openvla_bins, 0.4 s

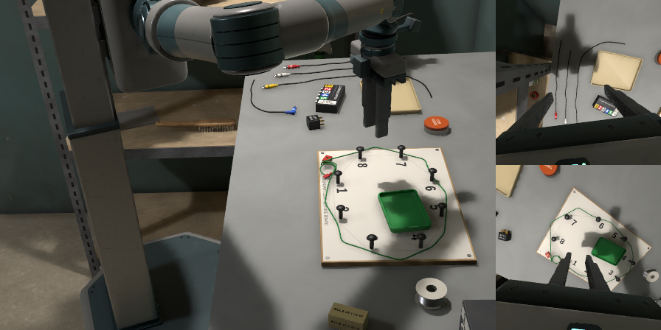R 257 -79 1394, 8 83 55, 37 49 -79, 36. L 295 -373 1819, 7 83 56, 30 51 -80, 128. Camera 867, -8 -83 -56

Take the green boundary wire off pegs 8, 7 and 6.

104 137 196 126 114 119 44 128 128 128 128 128 128 255
